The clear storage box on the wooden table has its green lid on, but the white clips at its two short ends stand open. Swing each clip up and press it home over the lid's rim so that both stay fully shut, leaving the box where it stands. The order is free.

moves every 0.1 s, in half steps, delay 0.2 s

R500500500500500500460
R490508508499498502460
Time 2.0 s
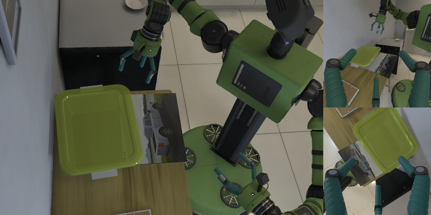C556 R506755452475590465405469488102e523724539 L573748366440507580573464558102e660776353

R473520521500494504460
R451538539500488507460
R436552553499484509460
R427562561499480509460
R420566564499480509474
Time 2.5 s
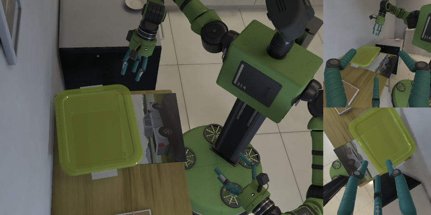C556 R501759456475590464407467484038e528722543 L573748365440507580573464558102e660776353

R420566564500480512500
R421568562500480512500
R421568562500480512500
R422570561500480512500
R423572559500480512500e495528504
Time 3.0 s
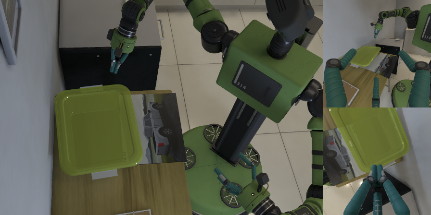C556 R484773470474588459413461471002e539721550 L573748366440507580573464558102e660776353

R424576557500480512500
R426580554500480512500
R429584549500480512500
R444582536501482510500
R460570520499486509500
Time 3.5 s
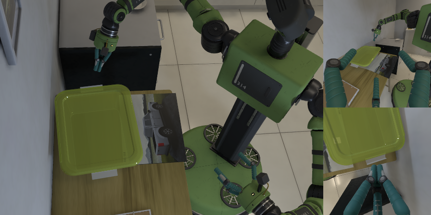C556 R468789482474585454422454458002e538726550 L573748366440507580573464558102e660776353

R479550508501490505500
hold
R498508499
hold
hold
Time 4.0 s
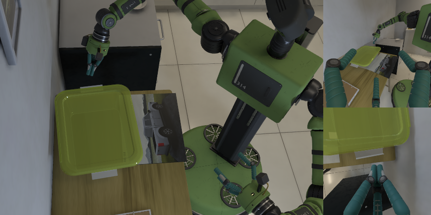C556 R461801486474584452428451452002e533731548 L573748366440507580573464558102e660776353

R501506498
R503534490
R506564482
R509586473
R508586467
R509568466
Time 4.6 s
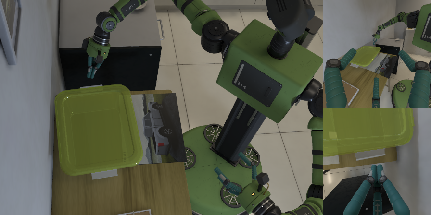C556 R462806485475584452428451452002e531731547 L573748366440507580573464558102e660776353

R508544470
R505514480
R502494492e504504505
R499480502
R500474504
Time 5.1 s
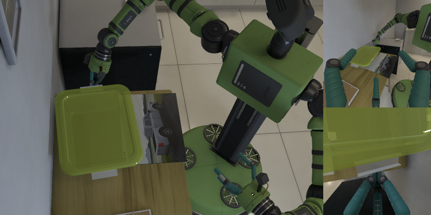C556 R463819478474584453428451452002e524734542 L573748366440507580573464558102e660776353

R500470504
R501466503
R499464502
R500464500
R500468496
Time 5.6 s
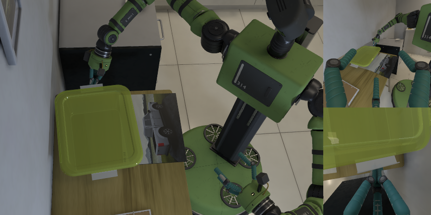C556 R463814479474584453428451452002e527733544 L573748366440507580573464558102e660776354

R503472490
R504482486
R505490484
hold
R501500491
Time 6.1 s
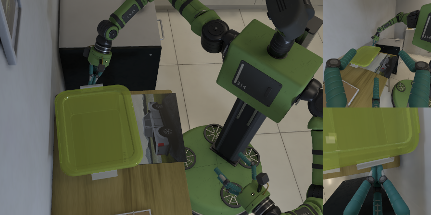C556 R463807478474584453428451452002e528732545 L573748366440507580573464558102e660776354

hold
hold
R500500500
R499500502
R498494508
R496484514499502502500
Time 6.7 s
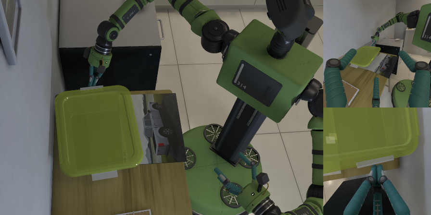C556 R464807476474584453428451452002e528732544 L573748366440507580573464558102e660776354

R498464508501506503500
R502446489502512501500
R511436453504518500500
R518436422506524501500
R523446395507528504500
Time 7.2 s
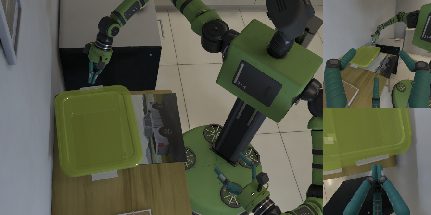C556 R464800476472584454426450454002e530730546 L573748366440507580573464558102e660776353

R524458384507530504500
R526470378505530503500
R526476378505530503500
R526482378505530503500
R527486376505530503500
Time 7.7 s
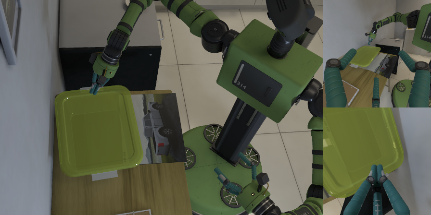C556 R468790454462586466419451467002e521731538 L573748366440507580573464558102e660776354

R529492377505528503500
R529494377505528503500
R529498377505528503500e447536343
R529500377507530504500e461532335
R529504377507528504500e476522332
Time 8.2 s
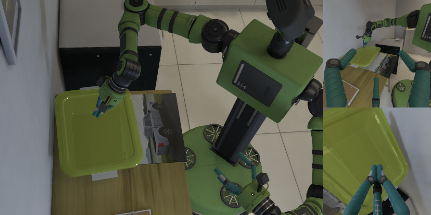C556 R474788428454586478415450483002e504741513 L573748366440507580573464558102e660776354

R531506377507528504500
R530510378507528504500
R530512378505528503500
R530518378505528503500
R530524378505528503500
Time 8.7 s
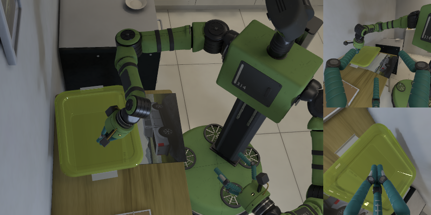C556 R480789401449586494414448499002e499746477 L573748366440507580573464558102e660776353

R528534382507528504500
R526544390507526504500
R522552416504522505500
R514550445502516504500
R505536475
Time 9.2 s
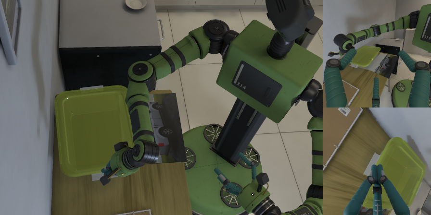C556 R486796376447584510417446515002e511748443 L573748366440507580573464558102e660776353

R500520493
hold
hold
R500500500
R500504500
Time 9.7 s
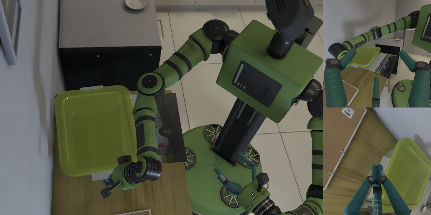C556 R487801371447584513419445519002e519751433 L573748366440507580573464558102e660776353

R497532505
R495562513500502500500
R494586522
R494586526
R494566526
R494538526
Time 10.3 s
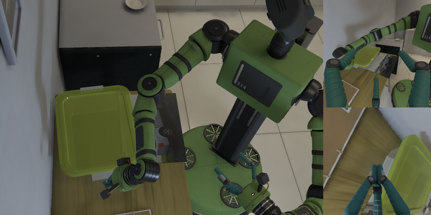C556 R486809373447583514419445519002e519755434 L573748366440507580573464558102e660776353

R496510519
R498492511
R501480503
R500474500
R500470500
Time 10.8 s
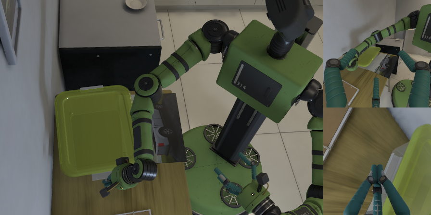C556 R485818377447584513419445519002e517759439 L573748366440507580573464558102e660776353

R499468502
R498466503
R498468503
R498472508
R497474510
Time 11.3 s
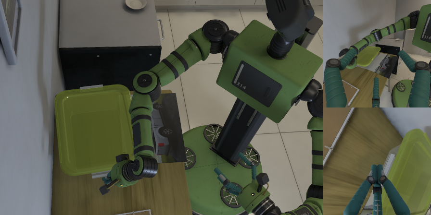C556 R485811378447584513419445519002e515756439 L573748366440507580573464558102e660776353

R496482514
R497490517
R498498515500500500500
hold
hold
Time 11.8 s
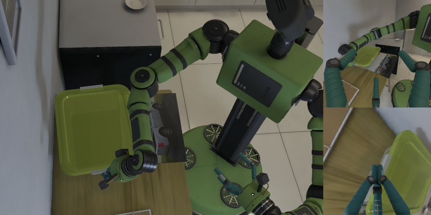C556 R485806380447584513419445519002e513754442 L573748366440507580573464558102e660776353

hold
R503498488
R508490475500498500500
R519460460
R529430455500498500540
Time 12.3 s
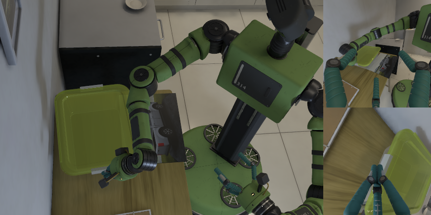C556 R485807380447584513419445519002e512754443 L573748366440507580573464558102e660776353

R535398460500500500540
R536388470500500500540e515430467
R532396482500500500540e508428482
R525418489500500500540e506434485
R515452495500500500540
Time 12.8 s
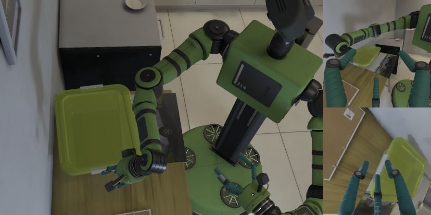C556 R491789372447584513419445519050e517746435 L573748366440507580573464558102e660776353

R505478499500500500520
hold
hold
hold
hold
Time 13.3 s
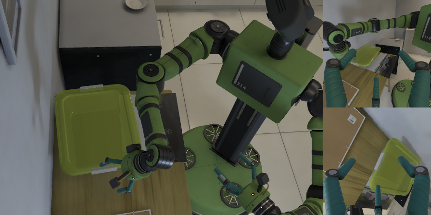C556 R494781371447584513419445519102e517737433 L573748366440507580573464558102e660776353

hold
hold
hold
hold
hold
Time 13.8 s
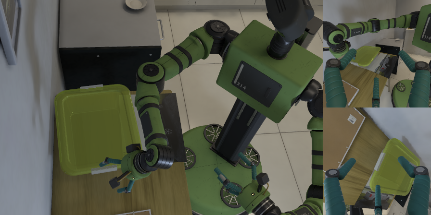C556 R493781371447584513419445519102e517737433 L573748366440507580573464558102e660776353

hold
hold
hold
hold
hold
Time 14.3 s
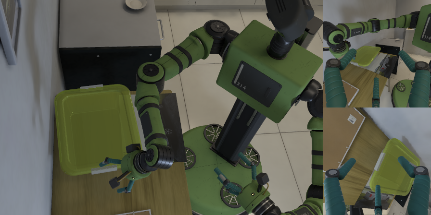C556 R493781371447584513419445519102e517737433 L573748366440507580573464558102e660776353

done
